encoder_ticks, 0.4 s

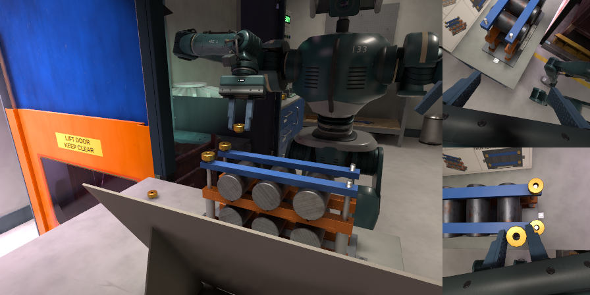R joints 113 52 -103 124 82 -74 62, 449 -170 258, 41 8 -91, 19 -98 0, 30. L joints 59 72 -35 122 109 -85 -22, 384 227 304, 17 -53 -83, -95 -31 0, 110. Torso joints 329. Base. Camera 1044 106 417, -83 -46 -31, -48 88 -2
3333,2642,874,3458,2987,1206,2755,30,2723,2863,1648,3437,3288,1075,1798,110,329,0,0,2048

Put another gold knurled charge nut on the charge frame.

3284,2432,915,3352,3025,1290,2604,0,2722,2863,1648,3437,3288,1077,1797,110,329,0,0,2048
